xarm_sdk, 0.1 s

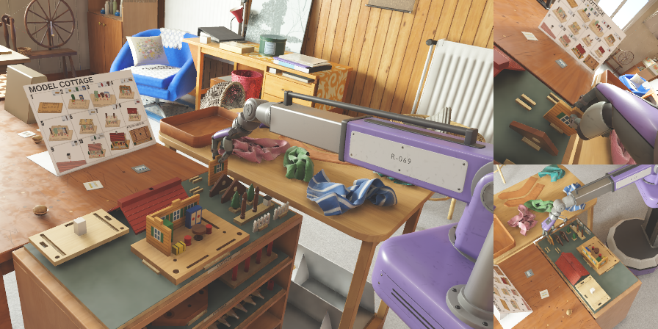R 838 202 98, -1 0 -100, 91 42 -1, 3, tips 17 50 118, 24 68 123, 7 68 124, -9 31 78, -18 33 70. Base. Camera -299 714 692, 80 -42 -43, -42 -90 10
arm.set_servo_cartesian([837.9, 201.8, 97.5, -179.6, 0.0, 114.9])
arm.set_gripper_position(30)
arm.move_thumb(17.2, 49.5, 117.9)
arm.move_index(24.5, 68.0, 123.5)
arm.move_middle(6.5, 67.6, 124.2)
arm.move_ring(-9.0, 31.2, 78.5)
arm.move_little(-18.3, 32.6, 70.0)
base.move(0.0, 0.0, 0.0)

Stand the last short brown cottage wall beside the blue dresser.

arm.set_servo_cartesian([838.0, 201.6, 135.2, -179.6, 0.0, 114.9])
arm.set_gripper_position(4)
arm.move_thumb(19.0, 62.8, 109.7)
arm.move_index(23.6, 61.6, 122.5)
arm.move_middle(6.2, 62.9, 123.3)
arm.move_ring(-8.7, 30.8, 78.4)
arm.move_little(-17.9, 32.9, 70.4)
base.move(0.1, 0.0, 0.0)
